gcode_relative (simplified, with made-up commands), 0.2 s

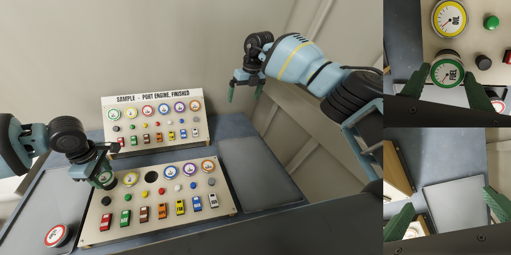R 605 -342 1090, 1 0 -100, -1 -100 0, 110. L 414 231 966, -1 -1 -100, -98 19 1, 56. Base. Head -11 44. Camera 120 -16 1428, 71 -14 -69, -20 -98 0

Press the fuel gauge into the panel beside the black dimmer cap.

T2 G91 G1 X-0.1 Y-0.7 Z-3.7 A0.0 B0.0 C0.0 S42.5
